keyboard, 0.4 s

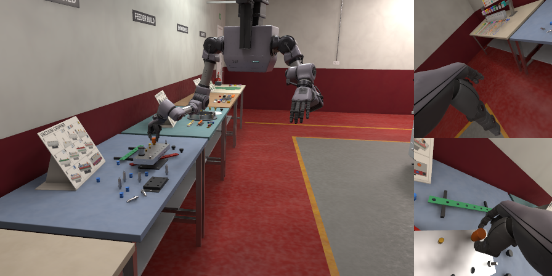R -304 496 1963, 0 100 0, -72 0 70, 15, tips 15 25 124, 22 67 126, 5 43 68, -12 41 59, -27 39 54. L 397 279 1500, 0 100 0, 41 0 91, 96, tips 15 12 123, 26 -105 124, 5 -106 125, -16 -106 122, -40 -102 103. Base. Camera 615, 0 24 97, 100 -1 0

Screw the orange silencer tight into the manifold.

R> a3 q49 middle 0 1 3 ring 0 -1 4 little -1 -1 2
